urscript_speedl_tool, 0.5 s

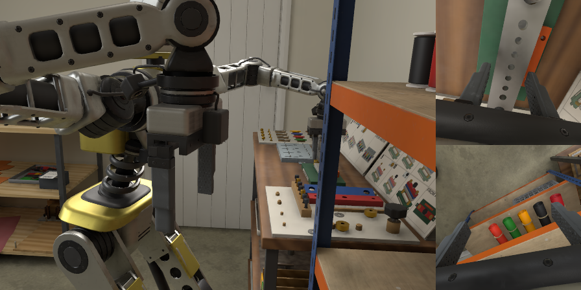R -33 178 432, 0 100 0, 33 0 94, 110. L 346 321 1170, 1 100 0, 100 -1 -7, 48. Base. Camera 399, 0 24 97, 100 -2 0

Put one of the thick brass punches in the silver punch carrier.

speedl(in_tool([0.000, 0.000, 0.000, 0.00, 0.00, 0.00]), a=5) # right
rq_move(0) # right
speedl(in_tool([-0.035, -0.022, -0.143, 0.00, 0.00, 0.06]), a=5) # left
rq_move(153) # left
set_base([0.000, 0.000, 0.000])
